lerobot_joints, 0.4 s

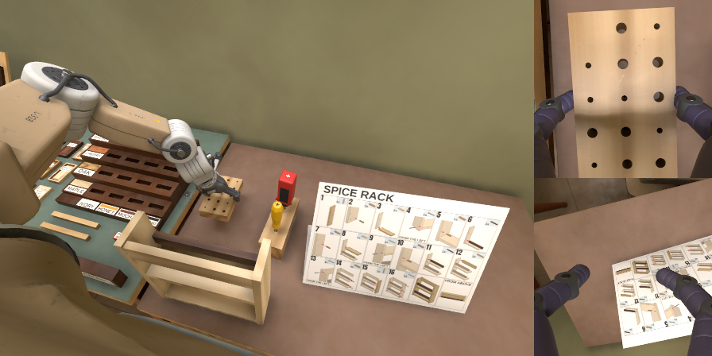R joints 136 37 -119 123 -71 30 82, 325 -260 416, 0 0 -100, 0 100 0, 62, tips 0 -40 146, 0 39 146. L joints 77 52 -120 88 -34 -24 -131, 437 422 103, 35 10 -93, 28 -96 1, 82, tips 0 51 146, 0 -48 146. Torso joints 650. Base. Camera 84 42 738, 57 35 -74, 52 -86 0
{"right_j1.pos": 136.2, "right_j2.pos": 36.5, "right_j3.pos": -118.5, "right_j4.pos": 123.0, "right_j5.pos": -71.4, "right_j6.pos": 30.5, "right_j7.pos": 82.4, "right_grip.pos": 49, "right_thumb_x.pos": 0.0, "right_thumb_y.pos": -39.6, "right_thumb_z.pos": 146.2, "right_index_x.pos": 0.0, "right_index_y.pos": 39.3, "right_index_z.pos": 146.3, "left_j1.pos": 76.8, "left_j2.pos": 51.7, "left_j3.pos": -120.2, "left_j4.pos": 88.0, "left_j5.pos": -34.4, "left_j6.pos": -23.6, "left_j7.pos": -131.3, "left_grip.pos": 65, "left_thumb_x.pos": 0.0, "left_thumb_y.pos": 51.1, "left_thumb_z.pos": 145.8, "left_index_x.pos": 0.0, "left_index_y.pos": -47.8, "left_index_z.pos": 146.3, "t1.pos": 650.0, "forward.pos": 0.0, "left.pos": 0.0, "turn_left.pos": 0.0}

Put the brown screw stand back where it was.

{"right_j1.pos": 136.2, "right_j2.pos": 36.6, "right_j3.pos": -118.5, "right_j4.pos": 123.0, "right_j5.pos": -71.4, "right_j6.pos": 30.5, "right_j7.pos": 82.4, "right_grip.pos": 49, "right_thumb_x.pos": 0.0, "right_thumb_y.pos": -39.6, "right_thumb_z.pos": 146.3, "right_index_x.pos": 0.0, "right_index_y.pos": 40.0, "right_index_z.pos": 146.1, "left_j1.pos": 87.7, "left_j2.pos": 55.2, "left_j3.pos": -115.8, "left_j4.pos": 88.8, "left_j5.pos": -50.0, "left_j6.pos": -16.0, "left_j7.pos": -125.7, "left_grip.pos": 54, "left_thumb_x.pos": 0.0, "left_thumb_y.pos": 4.1, "left_thumb_z.pos": 134.1, "left_index_x.pos": 0.0, "left_index_y.pos": 16.5, "left_index_z.pos": 119.4, "t1.pos": 650.0, "forward.pos": 0.1, "left.pos": 0.0, "turn_left.pos": 0.0}
